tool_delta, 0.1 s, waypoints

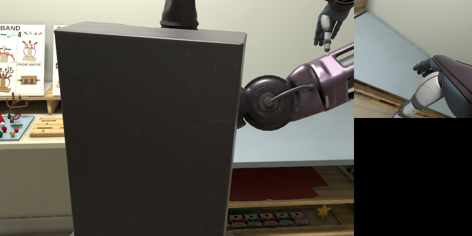R 391 169 947, 1 100 -3, 13 2 99, 81, tips 13 -10 103, 18 89 104, 3 90 105, -11 90 102, -24 88 86. Base. Camera 578, 1 38 92, 100 -3 0

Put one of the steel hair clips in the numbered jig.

R544498545504499472500
